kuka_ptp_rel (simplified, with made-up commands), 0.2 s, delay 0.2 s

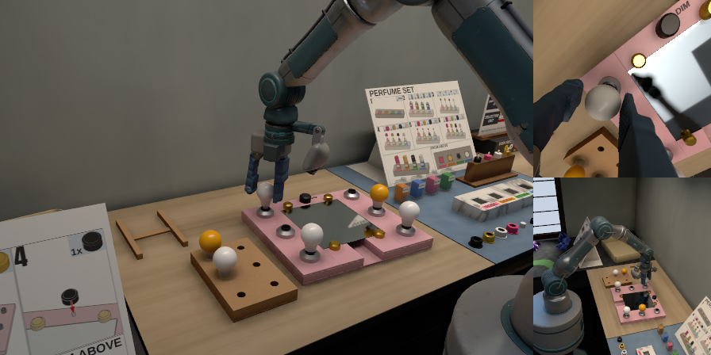R joints -16 41 92 1 47 -115, 610 164 85, 0 1 -100, -77 -64 -1, 54. Torso joints 114. Base. Camera -196 572 514, 83 -40 -39, -42 -91 4

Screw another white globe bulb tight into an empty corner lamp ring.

PTP_REL {A1 0.08, A2 0.55, A3 -1.24, A4 0.18, A5 0.90, A6 -8.24}
GRIP(33.6)
